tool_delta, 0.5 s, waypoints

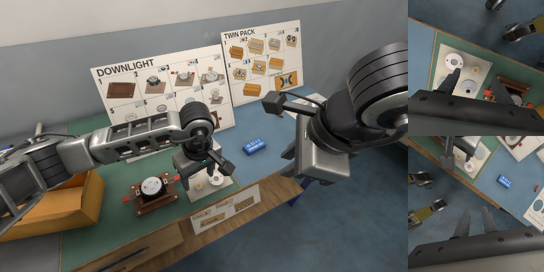R 160 290 208, -6 96 28, 26 -26 93, 26. L -16 447 270, 0 100 0, -83 -1 -56, 68. Base. Head 6 46. Camera 1305, 0 72 70, 100 0 0

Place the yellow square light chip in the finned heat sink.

R500500500500500500500 L500500514500500500466 B500500500 E495500
